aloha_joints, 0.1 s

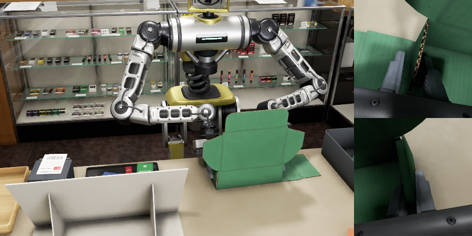R joints 39 25 -73 109 13 -86 71, 435 -53 31, 55 2 -84, 4 -100 0, 9. L joints 22 43 -57 120 6 -76 67, 429 174 28, 63 3 -78, 4 -100 0, 24. Torso joints 445. Base. Camera 1477 -344 818, -87 14 -47, 15 99 0
[0.384, 0.751, -0.995, 2.091, 0.106, -1.329, 1.163, 0.22, 0.683, 0.439, -1.272, 1.911, 0.230, -1.494, 1.245, 0.08, 0.445, 0.000, 0.000, 0.000]

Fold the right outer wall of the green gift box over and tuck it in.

[0.395, 0.801, -0.984, 2.270, 0.139, -1.466, 1.185, 0.22, 0.684, 0.440, -1.272, 1.910, 0.233, -1.492, 1.243, 0.00, 0.445, 0.000, 0.000, 0.000]
